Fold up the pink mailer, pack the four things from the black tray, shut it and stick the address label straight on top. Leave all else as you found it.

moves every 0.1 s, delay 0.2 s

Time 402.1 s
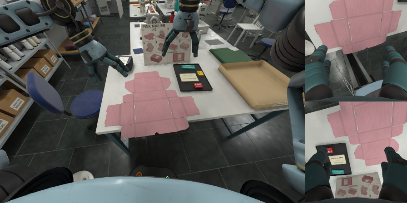C554 R529556355500600500400500504112t519434631i519566631m481566631r481434631e564516288 L462571331542590490591459505112t519566631i519434631m481434631r481566631e393530275 E503553

L534478566479457440500
L509480585473447441500e496541506
L481488598465440443500e496541503
L458497600454438444500e497538501
L445505592443441442500e498532500
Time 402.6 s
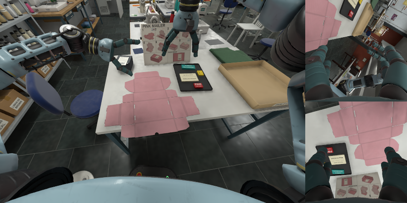C554 R529556355500600500400500504112t519434631i519566631m481566631r481434631e564516288 L479563352593537507529418550112t519566631i519434631m481434631r481566631e392543280 E503553

L444507576432450435500
L454504557425462427500
L469500539421473417500
L485497525420482410500
L497500515419488405500
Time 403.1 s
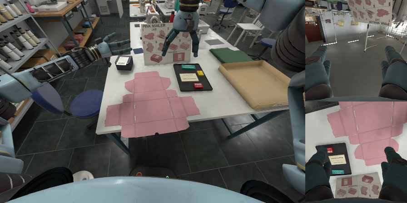C554 R529556355500600500400500504112t519434631i519566631m481566631r481434631e564516288 L458561391568493573429519568112t519566631i519434631m481434631r481566631e392555280 E503553

L503509507417491403500
L504522500415490405500e505509504
L499535494414488410500e503513501
L493547487413486417500e502517499
L487553479414485425500e500516496
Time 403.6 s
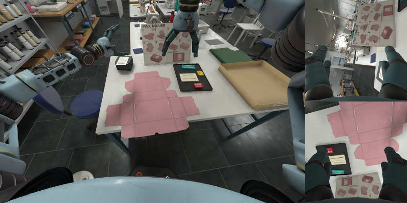C554 R529556355500600500400500504112t519434631i519566631m481566631r481434631e564516288 L455564397552507585519596480112t519566631i519434631m481434631r481566631e393559281 E503553

L482552471416485433500e499517494
L479547464420486440500e499518494
L478538461426488448500e499518492
L478527460434490455500e499516493
L480518461443493462500e499514494
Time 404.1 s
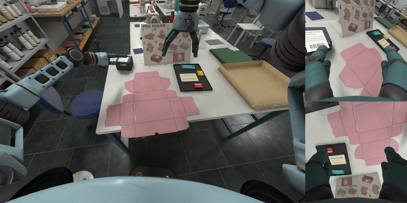C554 R529557355500600500400500504112t519434631i519566631m481566631r481434631e564516288 L449588387567543561574454451112t519566631i519434631m481434631r481566631e393566279 E503553

L482510465452495468500e499511494
L484505470462497475500e499509495
L487501477471499481500e501507498
L491499483480500487500e501504500
Le502503502
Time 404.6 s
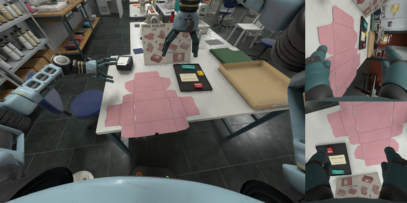C554 R529556355500600500400500504112t519434631i519566631m481566631r481434631e565516288 L441595371585539536537408512112t519566631i519434631m481434631r481566631e391571275 E503553

L499499495495500497500
hold
hold
hold
hold
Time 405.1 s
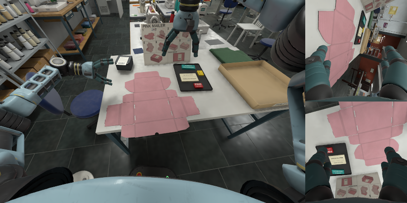C554 R529556355500600500400500504112t519434631i519566631m481566631r481434631e564516288 L440594368588536530529408525112t519566631i519434631m481434631r481566631e391572274 E503553

hold
L502499498
hold
L502498498
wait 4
R498503498499498501500
R491510497498493504500
R481521494497486509500
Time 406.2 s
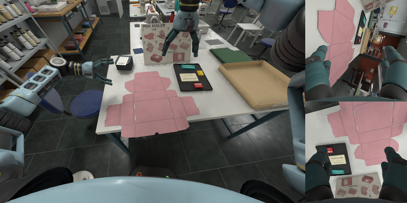C554 R529556355500600500400500504112t519434631i519566631m481566631r481434631e564516288 L440594368588536530529408525112t519566631i519434631m481434631r481566631e391572274 E503553

R468533489495478516500e506512507
R455544482494471523500e508516509
R443550473493465531500e510522511
R432553463494462539500e513529514
R424550452495461546500e516534513
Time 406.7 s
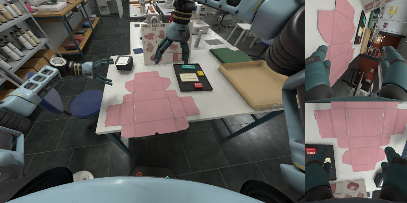C554 R519566352486599493403485482112t519434631i519566631m481566631r481434631e566520290 L440594368588536530529408525112t519566631i519434631m481434631r481566631e391572274 E503553

R419542441497464554500e518539513
R419530433500471559500e521543511
R423517430502481562500e523549509
R432506432503492561500e525552505 L501499498
R443499438504504556500e524553502
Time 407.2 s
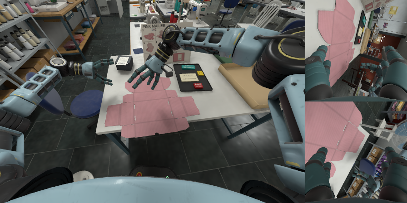C554 R490585335444577468445437445112t519434631i519566631m481566631r481434631e572533295 L440595368588536530529408525112t519566631i519434631m481434631r481566631e391572274 E503553

R453495449508515546500e523549499
R462495466515523529500e518537497
R471498485525527510500e509516498 Le502502502
R481504499533527491500e501494500 Le502502503
R492512504538523476500e493479501
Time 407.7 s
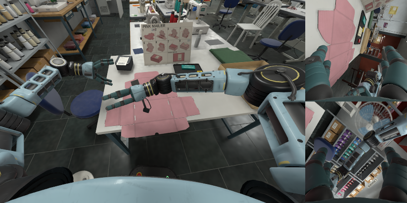C554 R460585308405515474506425434112t519434631i519566631m481566631r481434631e581552296 L440594368588536530529408525112t519566631i519434631m481434631r481566631e391572274 E503553

R506520501539516464500e490472501
R521525496537509457500e489469500
R536529489534503452500e489466498
R548530483531497448500e488467497
R556528479527492447500e488468496
